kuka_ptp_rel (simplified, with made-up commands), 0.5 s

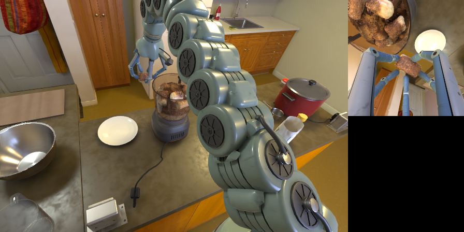R joints 41 20 10 2 -9 30 -63, 398 -596 366, 19 -32 -93, 98 5 19, 50, tips 0 -35 191, 30 -10 190, 21 29 191, -14 19 188, -22 -7 188. Torso joints 306. Camera 271 28 755, -2 -71 -70, -99 -7 10

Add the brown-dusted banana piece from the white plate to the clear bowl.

PTP_REL {A1 8.96, A2 1.82, A3 0.51, A4 -2.81, A5 2.78, A6 2.60, A7 0.07}
GRIP(35.2)
SET_middle({middle_x -0.1, middle_y -0.1, middle_z -0.1})
